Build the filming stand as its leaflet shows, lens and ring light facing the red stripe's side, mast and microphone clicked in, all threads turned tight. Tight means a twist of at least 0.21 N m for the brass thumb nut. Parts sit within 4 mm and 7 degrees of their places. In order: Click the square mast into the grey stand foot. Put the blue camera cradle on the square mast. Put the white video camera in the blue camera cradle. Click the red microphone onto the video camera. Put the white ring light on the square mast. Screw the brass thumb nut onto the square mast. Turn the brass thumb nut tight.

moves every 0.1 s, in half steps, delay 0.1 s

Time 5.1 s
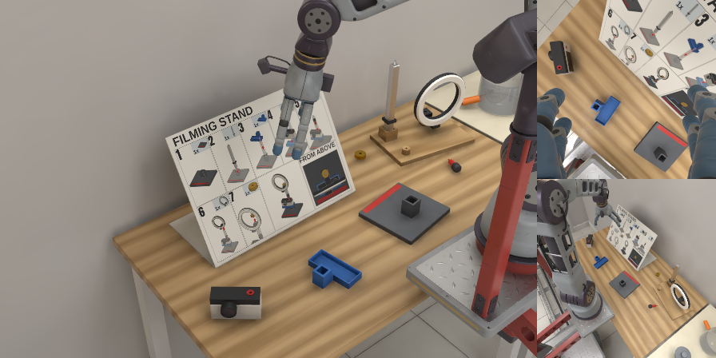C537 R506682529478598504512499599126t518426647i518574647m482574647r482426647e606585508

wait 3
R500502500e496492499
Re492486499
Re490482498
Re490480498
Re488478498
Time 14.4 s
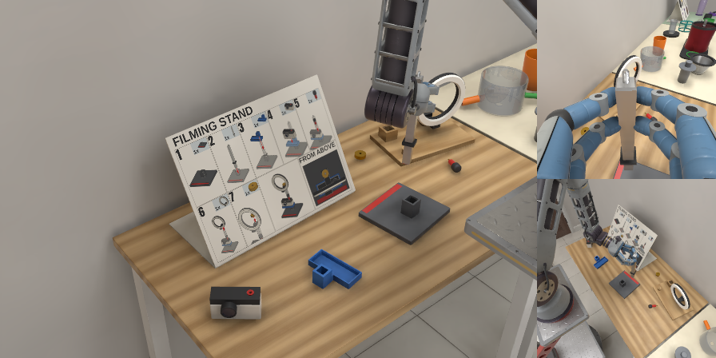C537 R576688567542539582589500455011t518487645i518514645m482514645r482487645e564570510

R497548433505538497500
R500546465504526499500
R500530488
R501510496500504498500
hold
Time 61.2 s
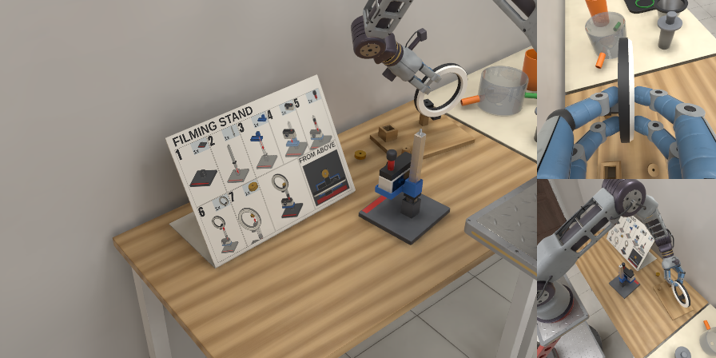C537 R596710628568565533538507408009t519488645i518513645m482513646r482487645e584593561

R491426468505556507500
R491426460503562509500
R490430454502566511500
R488436449500566510500
R487442445499566508500
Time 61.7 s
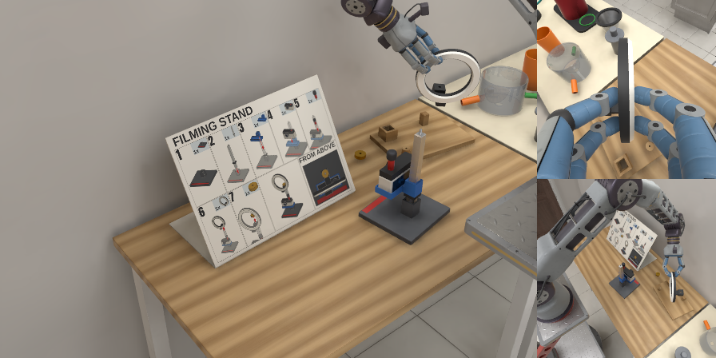C537 R594691618571570499487512402009t518488645i518513645m482513646r482488645e588585558

R487446445499566508500t500527484i500462476m500462475r500537476
R487448445496566510500
R487450445494568509500
R485452445492568509500
R487454447493566507500
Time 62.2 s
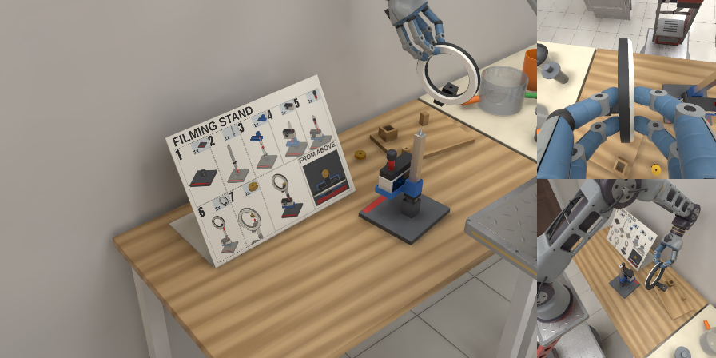C537 R589677601551576459431507428009t518488645i518513645m482513646r482488645e596578557

R487456447493566507500
R485460447491566507500
R486462449491568507500
R486464451491568507500
R486468451489566506500
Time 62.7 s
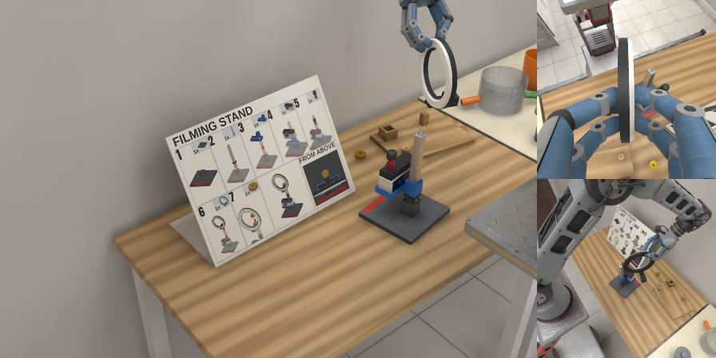C537 R584665586512575434402499481009t518488645i518513645m482513646r482487645e608567553

R486474453489566504500
R489480458489566502500
R490486462488566502500
R491498468488564500500
R493508472488558498500
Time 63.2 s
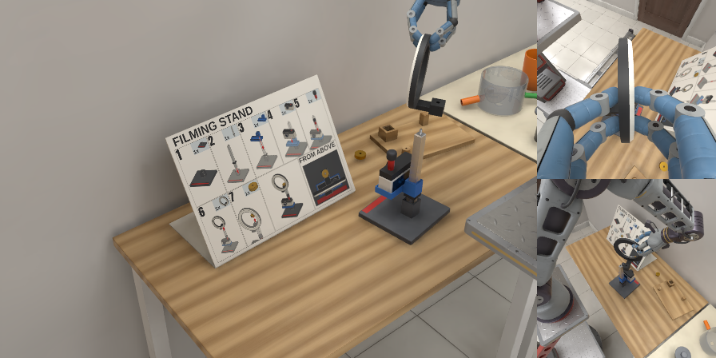C537 R579659574467568435409496542009t518488645i518513645m482513646r482488645e620556544

R497516481492542499500
R500522490496526499500
R501514496
hold
R500500500
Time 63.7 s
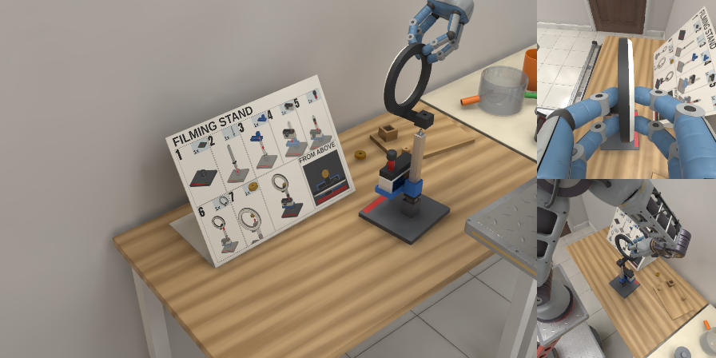C537 R577662570447565445428500570009t518488645i518513645m482513646r482488645e625553540

hold
R500500500498500502500
R500502500
R500504500500502502500
R498508500
R498510500
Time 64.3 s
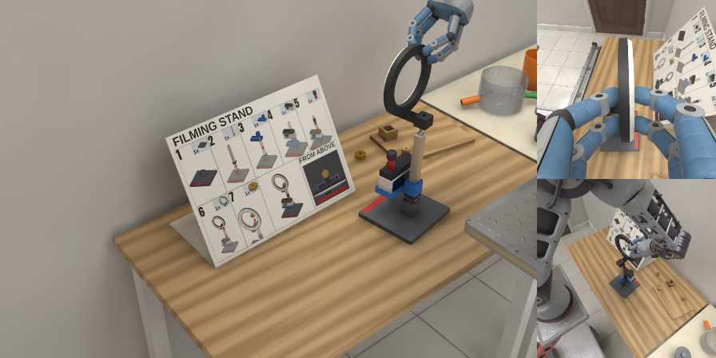C537 R577663570446564445429500570009t518488645i518513645m482513646r482488645e625553541

R500512500500500502500
R500510500
R500510500
R500510500
R502512500
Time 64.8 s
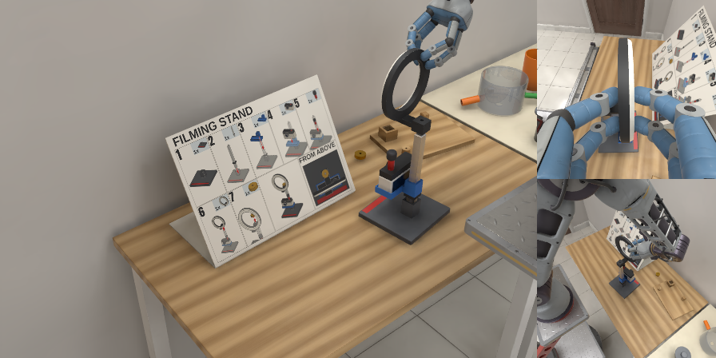C537 R577666570446564445429499570009t518488645i518513645m482513646r482488645e624555543

R500512500
R500510500
R500510500
R500510500
R500512500
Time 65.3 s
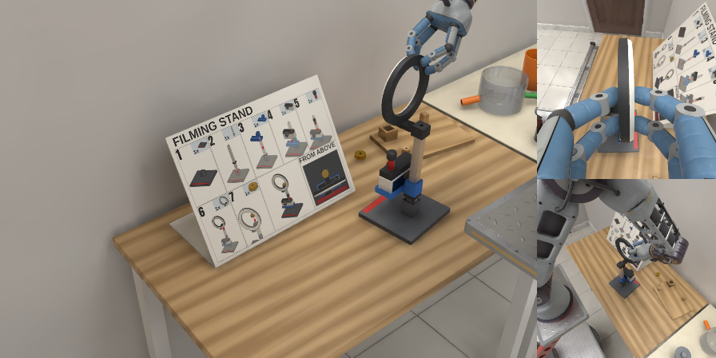C537 R577669570446564445429499570009t518488645i518513645m482513646r482488645e624556545

R500512500
R500510500
R500510500
R500510500
R500508500
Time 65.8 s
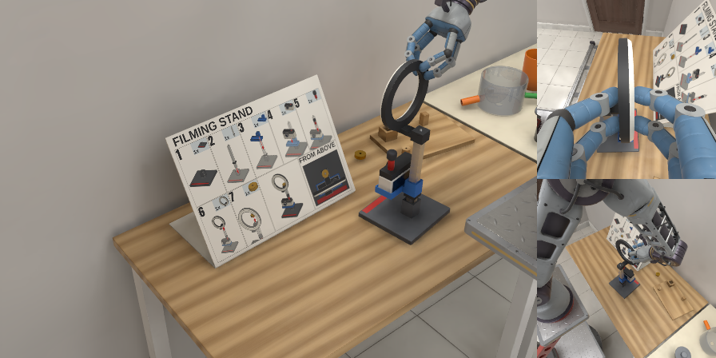C537 R577672570446564445429499570009t518488645i518513645m482513646r482488645e623557547

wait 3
Rt500517492i499475488m499475488r499525488
R500500500t500503499i500495499m500495499r500505499
Rt500499500i500500501m500500501r500500501
Ri500500499m500500499r500499500
R500502500t500500499i500500499m500500499
Rt500500499i500500499m500500499r500500499
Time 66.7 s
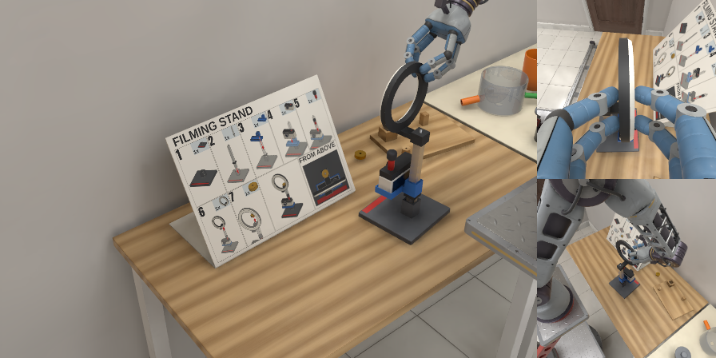C537 R577673570446564445429499570014t519486646i518515646m482515646r482485646e623558547

Rt500496499i500503499m500503499r500497499
Rt500491501i500507500m500508500r500492500
Ri500509500m500509500r500491500
R505494505t500497501i500504501m500504501r500496501
R514482515t500497501i500504501m500504501r500496501
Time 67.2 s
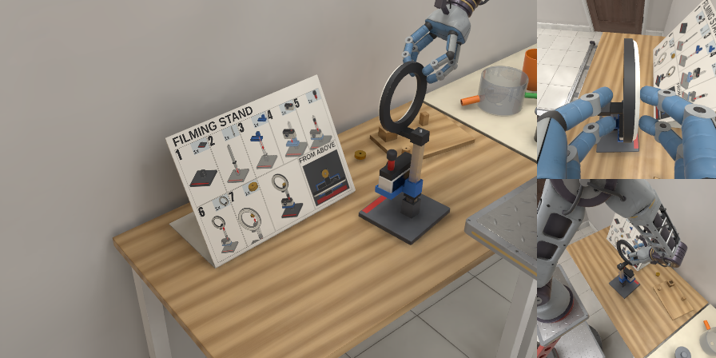C537 R577673570446564445429499570029t519478646i518523646m482522646r482478646e623558548

R523474522t500494500i500505500m500506500r500494500
R524472526502498500500t500493500i500506500r500493500
R519480530508492501500m500505500
R512492537518482503500
R500514547528468505500
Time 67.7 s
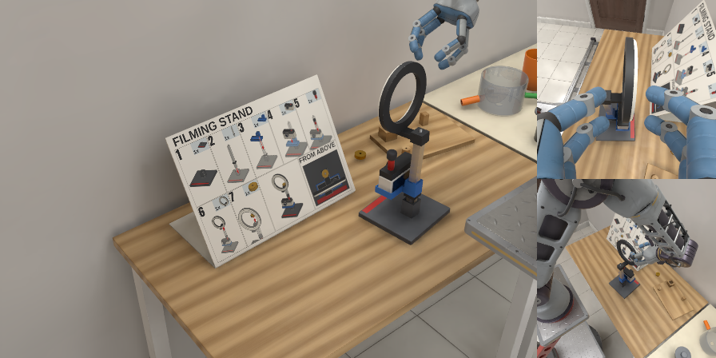C537 R583667577447566446426496567042t519471646i518529646m482529646r482471646e626557547

R486538558538458504500
R473562562542452503500
R461578560542450501500
R450590556539450498500
R447594550537452496500
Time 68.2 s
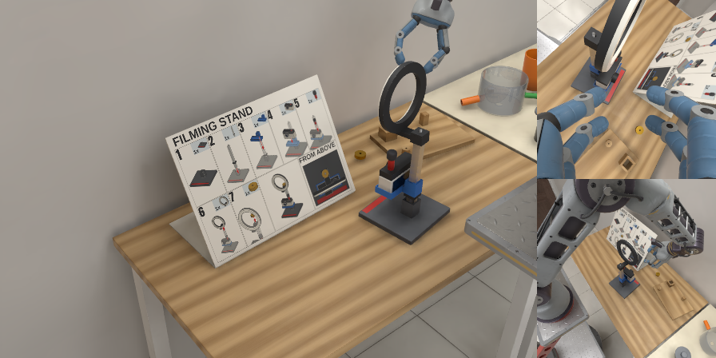C537 R575685595469584455405476520043t519471646i518529646m482529647r482471646e615568556

R448598544537454496500
R449600540537456494500
R449604538536458494500
R452606534534460494500
R456608531534462492500
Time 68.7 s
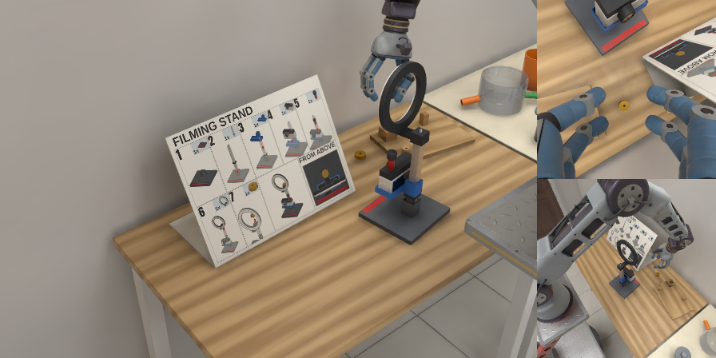C537 R562713606489596475406482472043t519471646i518529646m482529647r482471646e598584563

R461610526532464491500
R468612521530468493500
R477612514525472494500
R484596509521478495500
R491574505512486498500
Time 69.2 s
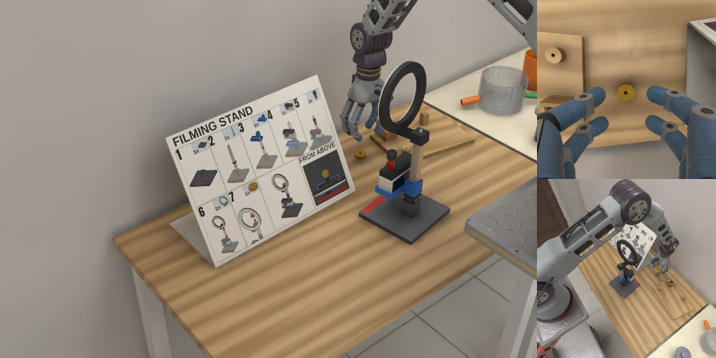C537 R555740612499600496417497445043t519471646i518529646m482529647r482471646e586600566

R498544502506494499500
R500520500
R500504498502500500500
hold
hold
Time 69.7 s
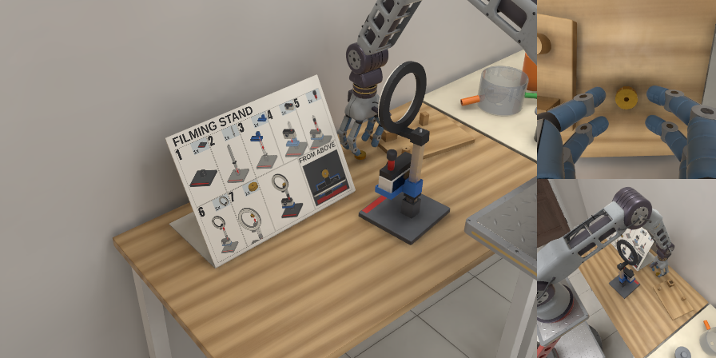C537 R554748613500600500419500441043t519471646i518529646m482529647r482471646e583607567

R500518500t500503500i500497500m500497500r500503500
R500536500t500507500i500493500m500493500r500506500
R500538500t500510500i500490500m500490500r500510500
R500528498502500500500t500511500i500489500m500488500r500511500
R500516500t500511500i500488500m500488500r500511500
